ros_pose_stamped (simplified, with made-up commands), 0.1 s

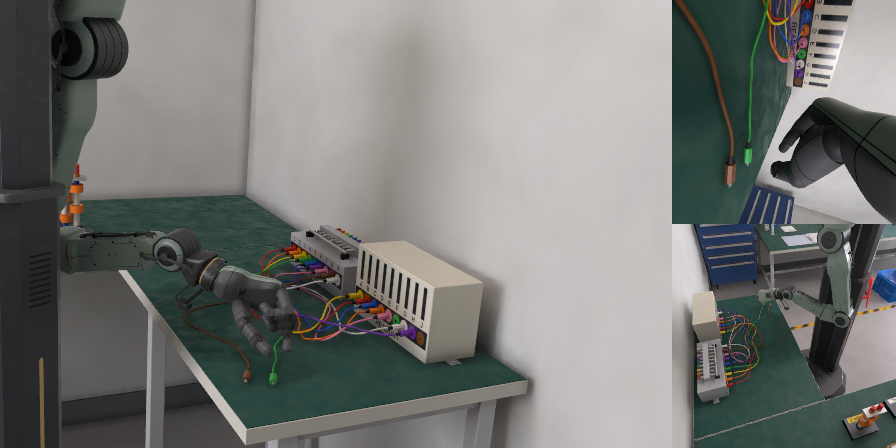R 162 -422 67, -36 -77 -53, 89 -45 5, 8, tips 20 37 149, 21 75 150, 8 52 89, -13 48 79. Base. Camera -918 -1265 663, 80 54 -26, 58 -81 8
pose: {position: {x: 0.1616, y: -0.4215, z: 0.0672}, orientation: {x: 0.751, y: 0.448, z: -0.402, w: 0.272}}
gripper: {position: 0.0078}
thumb: {thumb_x: 0.0197, thumb_y: 0.0371, thumb_z: 0.1489}
index: {index_x: 0.0207, index_y: 0.0754, index_z: 0.1503}
middle: {middle_x: 0.0083, middle_y: 0.0524, middle_z: 0.0893}
ring: {ring_x: -0.0134, ring_y: 0.0481, ring_z: 0.0794}
base: {forward: 0.0000, left: 0.0000, turn_left: 0.000}

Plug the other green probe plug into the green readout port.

pose: {position: {x: 0.1583, y: -0.4200, z: 0.0482}, orientation: {x: 0.757, y: 0.438, z: -0.406, w: 0.267}}
gripper: {position: 0.0071}
thumb: {thumb_x: 0.0195, thumb_y: 0.0371, thumb_z: 0.1489}
index: {index_x: 0.0207, index_y: 0.0754, index_z: 0.1496}
middle: {middle_x: 0.0083, middle_y: 0.0524, middle_z: 0.0895}
ring: {ring_x: -0.0134, ring_y: 0.0481, ring_z: 0.0789}
